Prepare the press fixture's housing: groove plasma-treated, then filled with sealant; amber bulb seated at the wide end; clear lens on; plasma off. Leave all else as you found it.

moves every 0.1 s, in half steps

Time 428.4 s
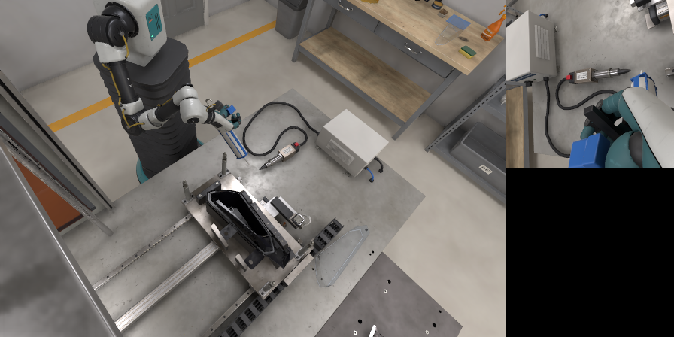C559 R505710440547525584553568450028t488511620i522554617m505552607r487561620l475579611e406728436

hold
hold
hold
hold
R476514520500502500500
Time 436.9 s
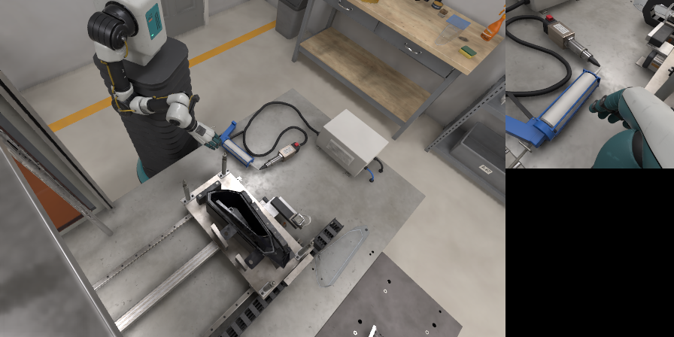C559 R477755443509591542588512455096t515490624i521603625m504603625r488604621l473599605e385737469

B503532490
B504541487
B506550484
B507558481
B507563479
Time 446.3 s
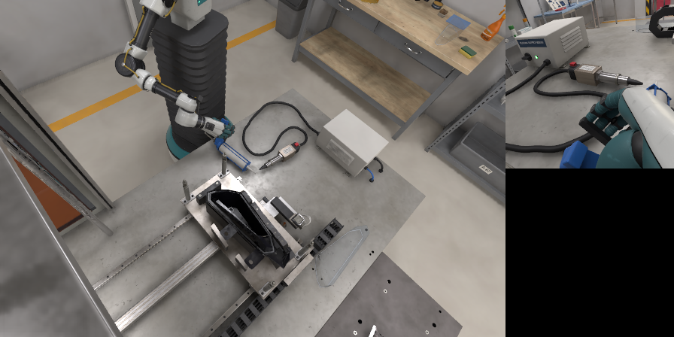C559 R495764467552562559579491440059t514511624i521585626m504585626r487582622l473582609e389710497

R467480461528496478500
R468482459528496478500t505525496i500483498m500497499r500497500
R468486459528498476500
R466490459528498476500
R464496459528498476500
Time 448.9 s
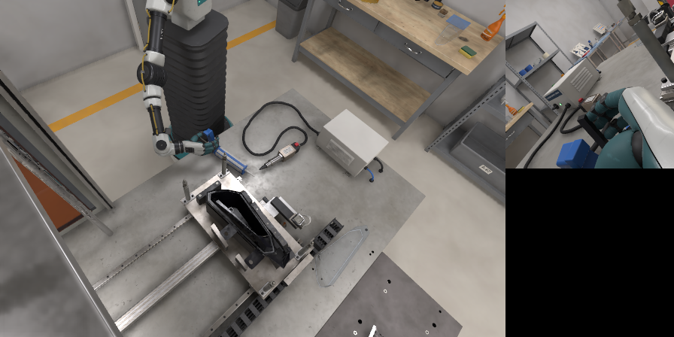C559 R478761445563515576577488438060t517512624i521587625m504585625r487578621l473582609e416708483

Rt500498500i499502500m500502500r500503500l500503500
Rt500498500i500501500m500503500r500505500
Rt499488500i500508501m500512500r500518500l500514497
Rt499478497i500515497m500522497r500528499l499522492
Rt499477495i500523492m500523495r500524499l500516493
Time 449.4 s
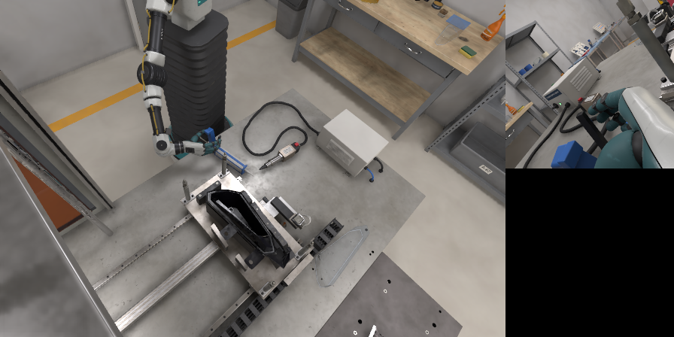C559 R478761445563515576578488438091t516495624i521601625m504601625r487597621l472597606e416708483

Rt499488496i500511496m500510498r500514498l500508495
Rt499496499i500502500
Rt499500500i500495502
hold
hold
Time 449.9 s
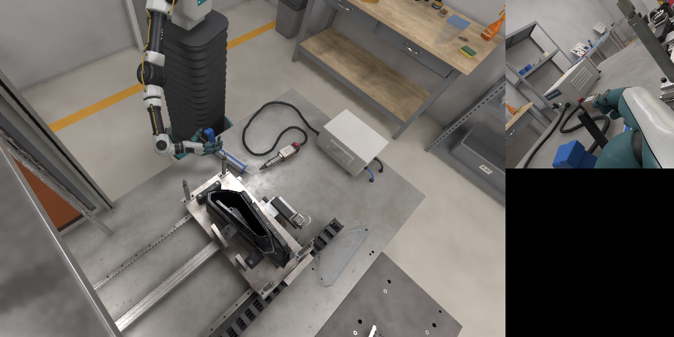C559 R478761445563515576578488438096t515484621i521610622m504611623r487611620l473602603e416708483

hold
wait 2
R505496512504500502500t500497498i500503498m500502498r500503498l499510494
R510500519508498503500
R514500525512498503500t500498499
R516496526512498501500i500501500
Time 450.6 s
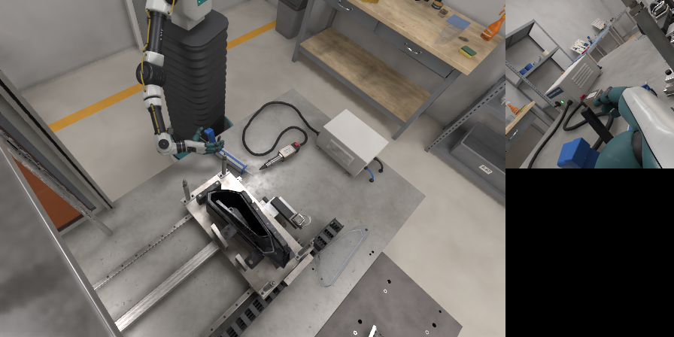C559 R480761448562512578578493438096t515481619i521612620m504613621r487614618l472610598e414710485

R516496526512500503500
R516496524512500503500
R516498524512500503500
R514496521512498501500
hold
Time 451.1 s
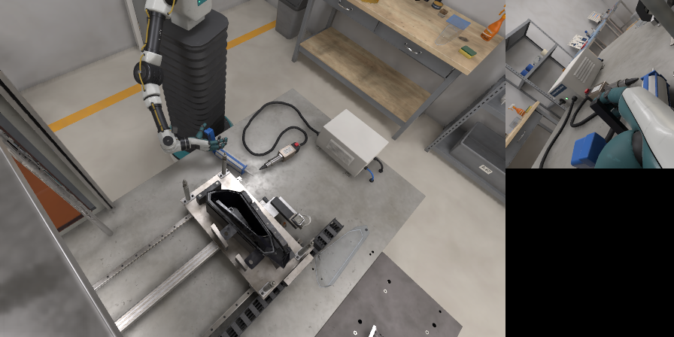C559 R483761453561506579579499438096t515481619i521613620m504613621r487614618l472610598e411712488

R505496507
hold
hold
R500496504
hold
hold
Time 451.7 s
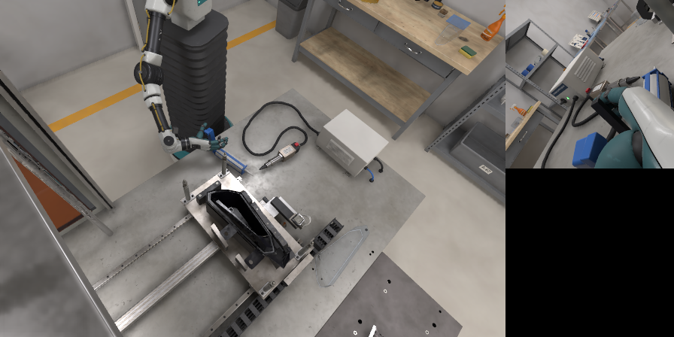C559 R484761453561505579579500439096t515481619i521613620m504613621r487614618l472610598e411713488

R500494502502498498500t500511505i500489505m500490504r500488504l500486508
R498494500t500512505
Rt500511504i500489504m500490503r500490503l500489506
Rt500498499i500503499m500491501r500488501l500499500
Rm500487501r500487500
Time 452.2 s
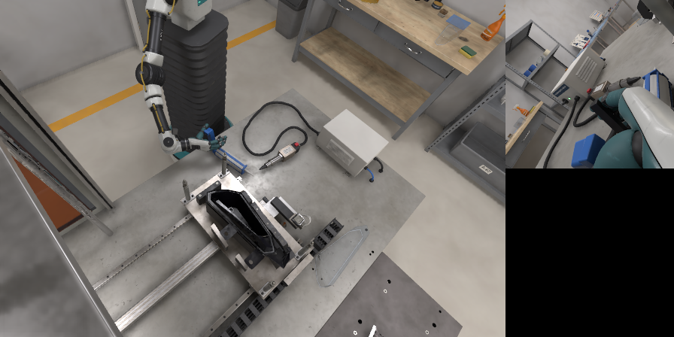C559 R483761453561503580580500439096t515489623i521605624m504600625r487599622l473596607e413712488

Rm500487500r500488500
Rm500488500r500488500
Rm500488500r500488500
Rt500501500i500499500m501500500r500504500l499499500
Rt500514504i500492503m501500500r500510500l499498501
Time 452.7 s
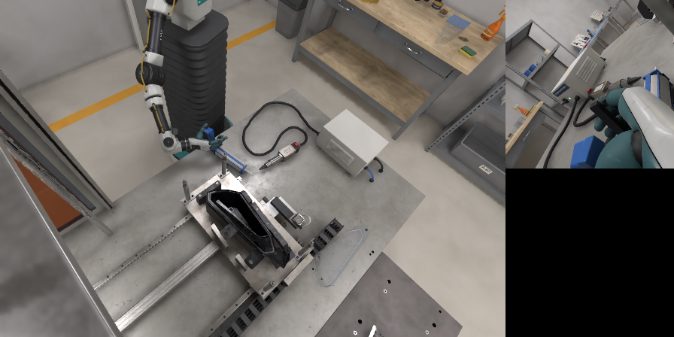C559 R483761453560503580580500440095t515486622i521609623m504582625r487581622l473595607e413712488

Rt501527505i500485505m500497499r500509500
Rt501535504i499481505m500492499
Rt501522502i499486503m500495499l500499500
Rt501521500i499478502m500491499r500494500l500497501
Rt502518499i499479501m500492499r500493500l500495502
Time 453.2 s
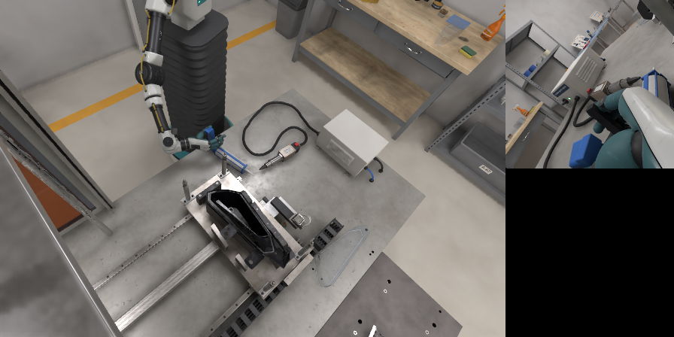C559 R483761453561503579579500439059t514512627i521595627m504577624r487590622l472592608e412712488

Rt503519498m500492499r500494500l500495502
Rt503519497m500492499r500496500l500495502
Ri500491500r500497500
R502494504m500494499
hold
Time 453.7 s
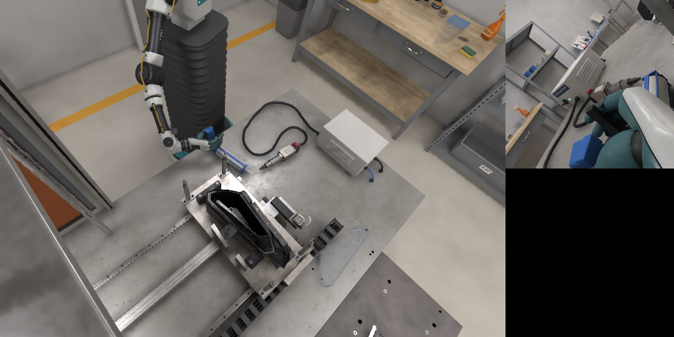C559 R483761453561503579579499439049t514515626i521585627m504572624r487582622l473588609e412712488

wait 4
Rt504518498m500496499l499497501
R500492504
hold
hold
hold
Ri500495499m500493501r500490500l497504499
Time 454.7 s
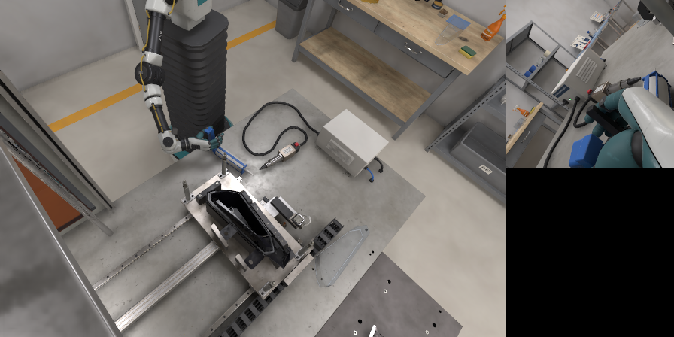C559 R483761453561503579579499439049t515515626i521585627m504573624r487582622l472589609e412712488

Rr498490500
Rm499493502r499487498
Rr499487497l498502499
Rm500492500r499487497
Rr499487497
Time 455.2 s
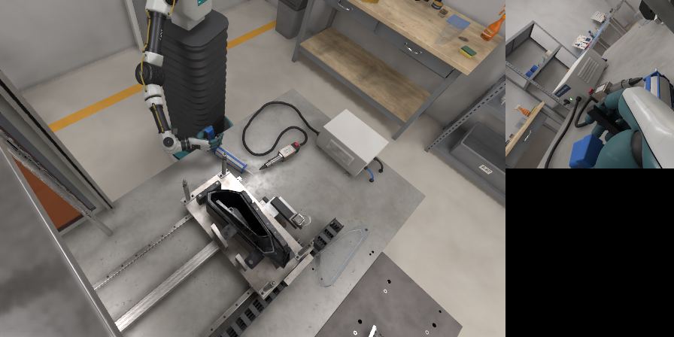C559 R483760453560503580580499440049t515514626i521584626m503573628r484574621l469591609e412712488

Rr500487497l499503499
Rl499504498
Ri500497499l498503499
hold
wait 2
Ri500497500l503499500
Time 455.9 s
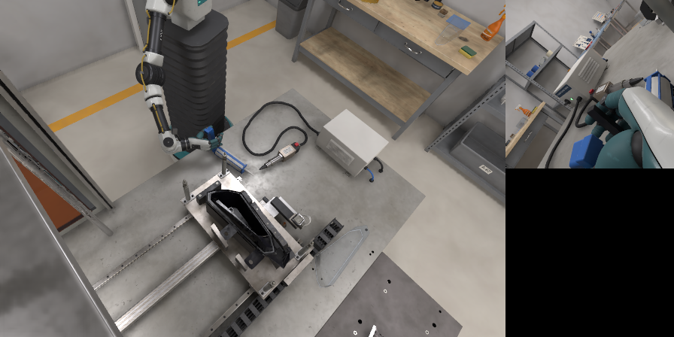C559 R483760453560503580580498440048t514514625i520582625m503572628r484572621l467594608e413712488

Rl502497501
Ri500497499l501496501
Ri500496499l501494502
Rl501495501
Rl501496501
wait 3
Rt503520498l501498500
Rt503521498
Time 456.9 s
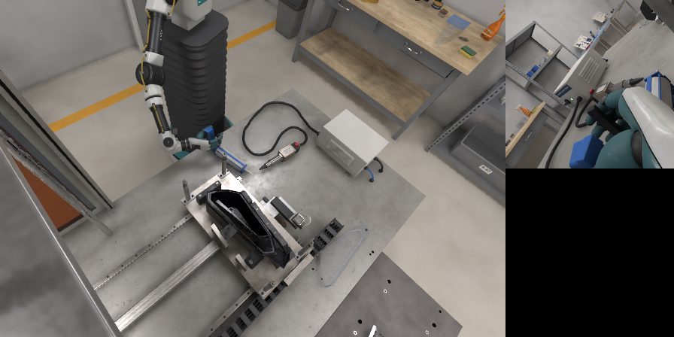C559 R483760453560503580580498440047t514514625i520581624m503572628r484572621l469585610e413712488

Ri500496499
hold
hold
R500496502
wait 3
R500476500509500515500
R502454498516500526500
R504436496523500534500
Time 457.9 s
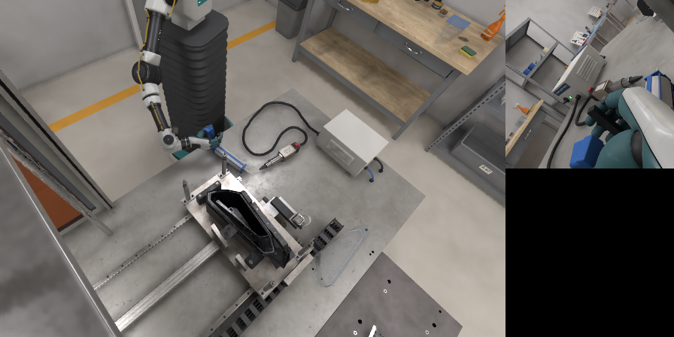C559 R484757453560503580580506440046t514515626i520580623m503572628r484572621l469585610e407711488

R506434499525502536500
R508432499527502539500
R510434499529500539500
R510434497529500539500
R510434495529500539500
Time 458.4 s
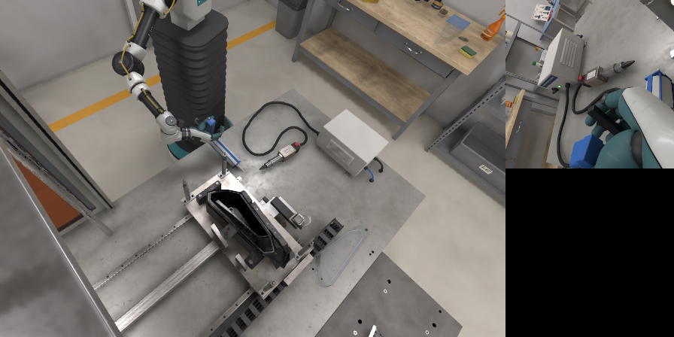C559 R485744452559503581575536444046t514515626i520580623m503572628r484572621l469585610e393699484

R510434495527500539500
R510434495527500537500
R510436495527500537500
R510436495529500539500
R512436495528500541500
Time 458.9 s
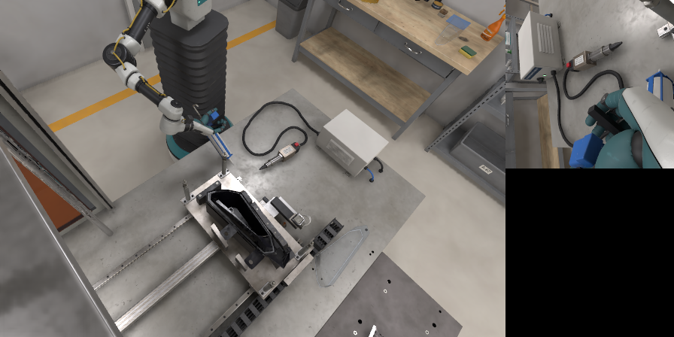C559 R488728450558502581558568456045t515516626i520580623m503572628r483572621l469585610e391686478

R513432493526502541500
R519426488523506534500
R526418476519510530500
R537414465514518523500t501519497i500496499
R546410452510524521500
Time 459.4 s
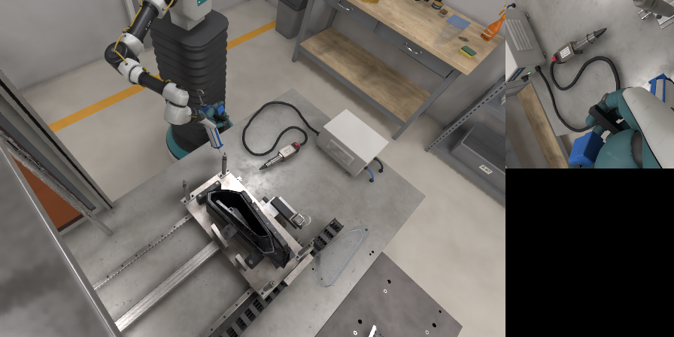C559 R493712444562503578536588468044t517518626i520580623m503572628r483571621l469585610e396683474

R553410445507532517500
R558412441505534514500t501519497
R560412441505538514500i501496499
R558414441505538514500
R558418441507540513500
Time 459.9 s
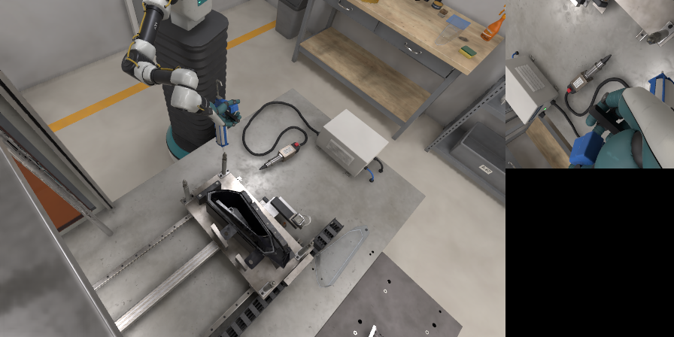C559 R507692429581509559516592464043t516518626i520579622m503572628r483572621l469585610e412687471

R557420443507542513500
R555422447507542511500
R553424449507542511500
R553428451509542511500
R552428453509542509500
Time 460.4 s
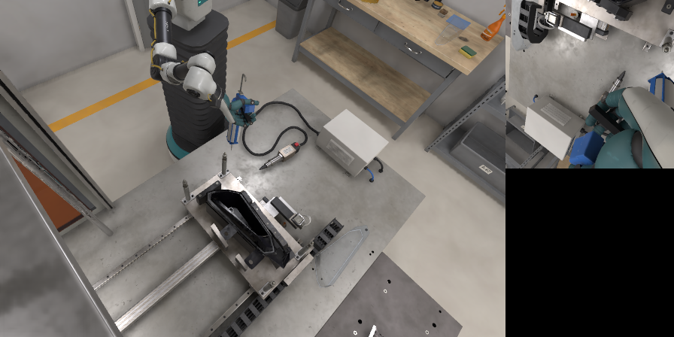C559 R521676413595513529497594467043t516518626i520579622m503572628r483572621l469585610e438686470

R552430455509544509500
R550432456509542509500
R548432458509542509500
R548432460509542509500
R537448471507534507500
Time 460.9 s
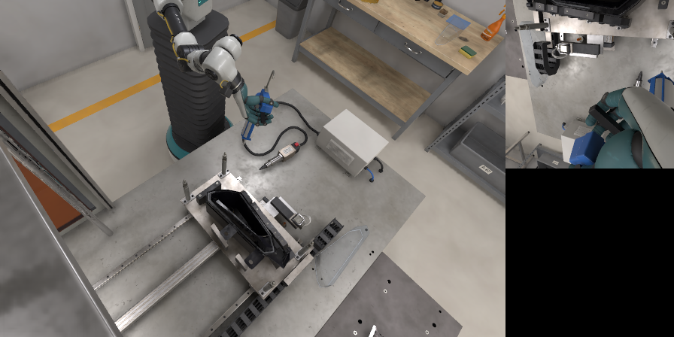C559 R532663401598517500483595475042t516518626i520579622m503572628r483572621l469585610e463671473

R519470490
R504490500
hold
hold
R497494508504500500500
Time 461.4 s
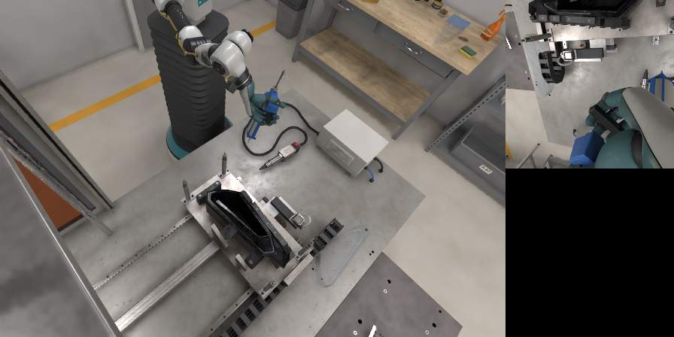C559 R536658397598519489479595479042t516518626i520579622m503572628r483572621l469585610e467666474

B500497501
R499492508506500501500 B499491503
B498484505
B498478506
B498473507
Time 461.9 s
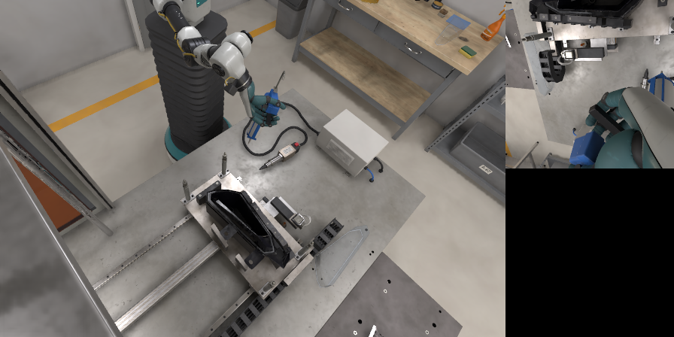C559 R535658395598519491480596480042t516518626i520579622m503572628r483572621l469585610e465665470

R494496501 B497467509
B496463511
B496459513
B496455514
B496452514
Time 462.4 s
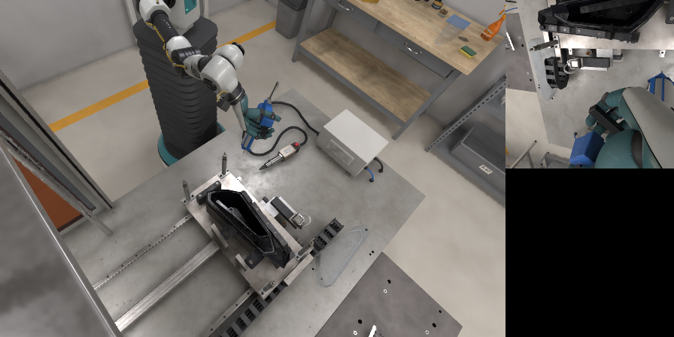C559 R531658382598519495480596479042t516518626i520579622m503572628r483572621l469585610e458665455

B495450515
B495449515
B495448516
B496448516
B496449515
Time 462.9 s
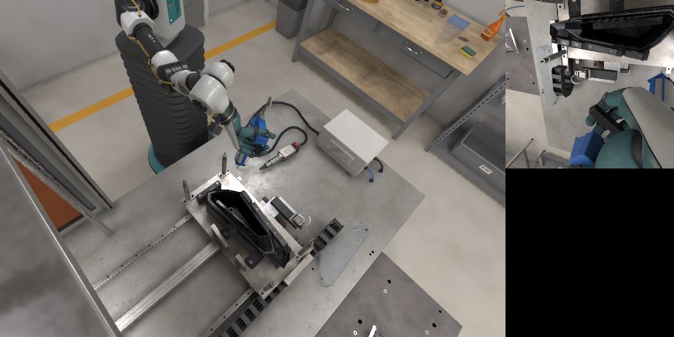C559 R527658367598519500481596478042t516518626i520579622m503572628r483572621l469585610e450665435

B496451514
B496454514
B496458513
B496461512
B497466510
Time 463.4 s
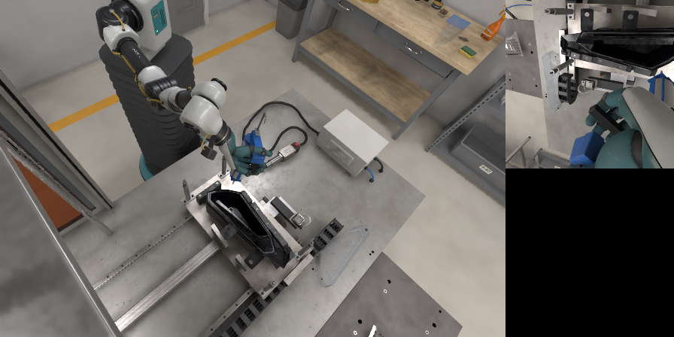C559 R524658352598519504483596477042t516518626i520579622m503572628r483572621l469585610e444665416

B497470509
B498477507
B498482505
B499489503
B499495502
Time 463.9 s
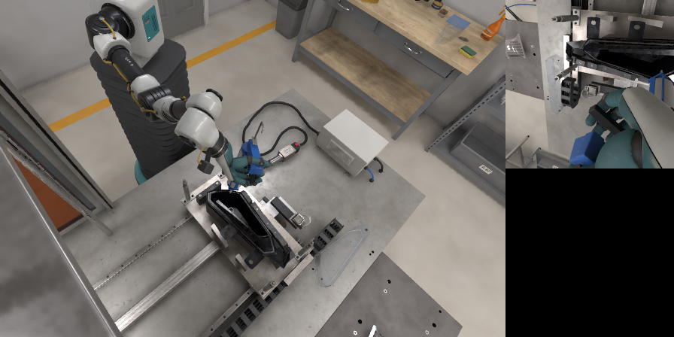C559 R522658344598519507483596476042t516518626i521579622m503572628r483572621l469585610e441665407

hold
hold
hold
hold
hold
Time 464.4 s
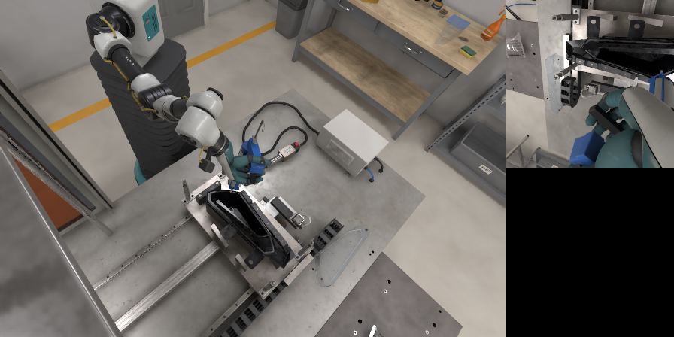C559 R523658344598519507483596476042t516518626i521579622m503572628r483572621l469585610e441665407

hold
hold
hold
hold
hold
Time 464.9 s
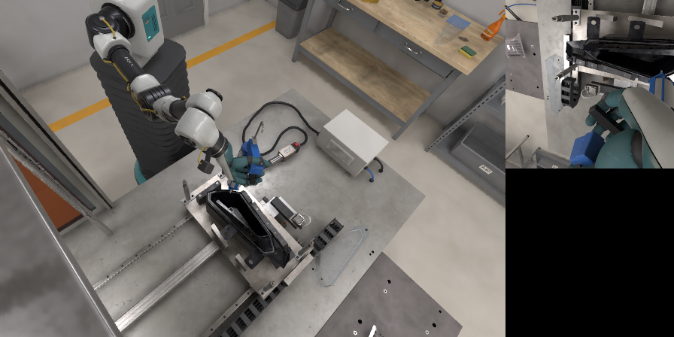C559 R522658344598519507483596476042t516518626i521579622m503572628r483572621l469585610e441665407

Ri500506500m500505500
Ri499513500m500511501
Ri500513500m500511501
Ri500513499m500512500r502486497
Rt499516497i501513498m500511499r503484497
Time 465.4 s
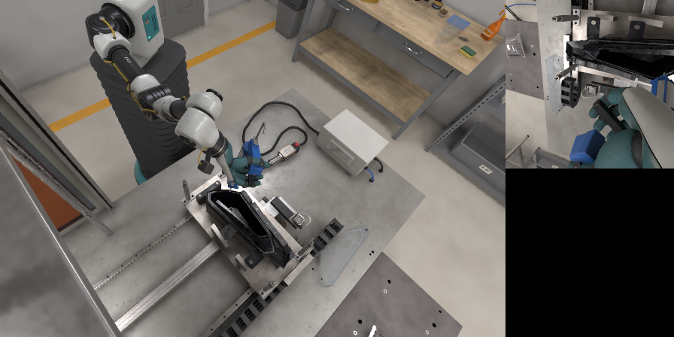C559 R522658344598519507483596476052t518521625i520592622m503583629r482576621l468586609e441665407

Ri501513497m500503499
Rt498516497i501511498m500497500l503498501
Ri500507499m500495500
Rt498516497i500505499
hold
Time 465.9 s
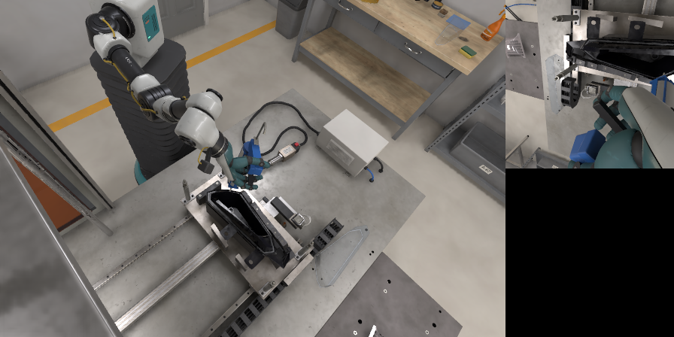C559 R522658344598519507483596476062t518522625i521611618m503586628r483576621l468588609e441665407

hold
hold
R495492506
R493488507
R493486507
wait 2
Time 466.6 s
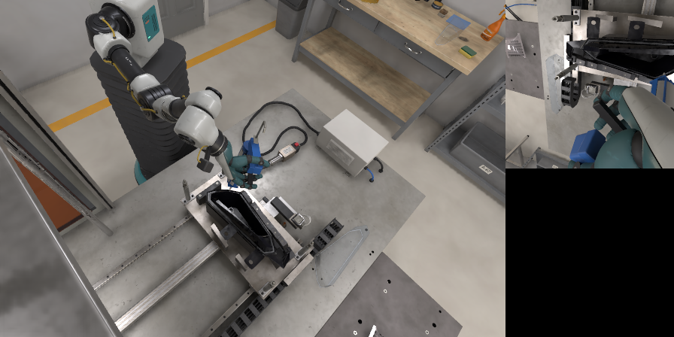C559 R522657344598519507483596476062t518522625i521612618m503586628r483576621l468588609e441665407

hold
R520498506500498498500
R544504504497494494500
R562514506495494490500
R560520505495494490500
R550534504495496491500
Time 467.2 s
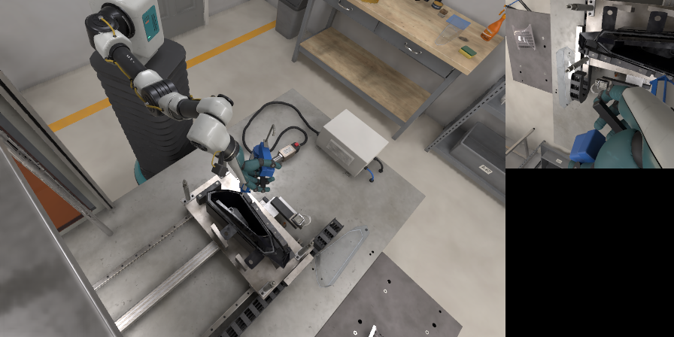C559 R532661344599513510490595472062t518522625i521612618m503586628r483576621l468588610e445662410

R536540503495496493500
R520546504496498496500
R506542505498498496500
R498536504
R493532505
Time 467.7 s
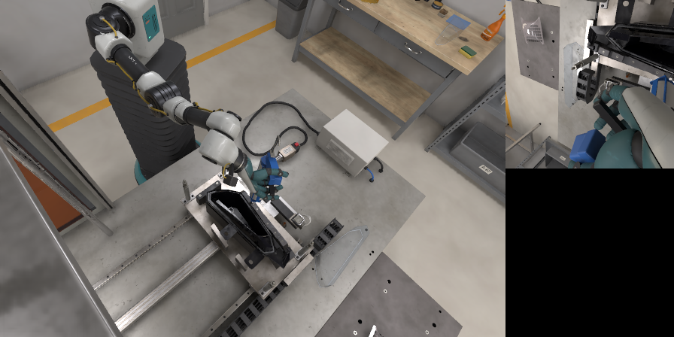C559 R538671343599509512496594467062t518522625i521612618m503586628r483576621l468588610e445666411

R495518508
hold
hold
R495492508
hold
hold
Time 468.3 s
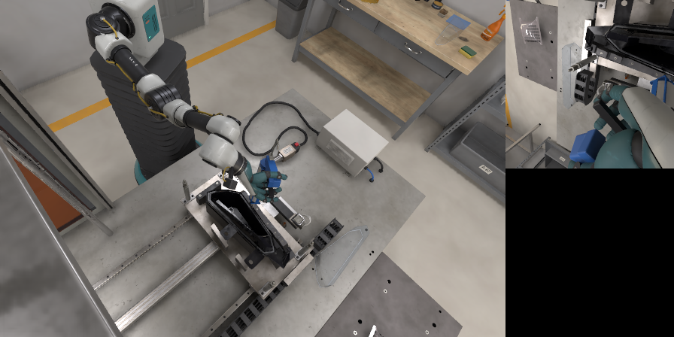C559 R538675343599509512496594467062t518522625i521612618m503586628r483576621l468588610e445668411

hold
R493496505
hold
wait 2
R495500508
R495508510502502502500
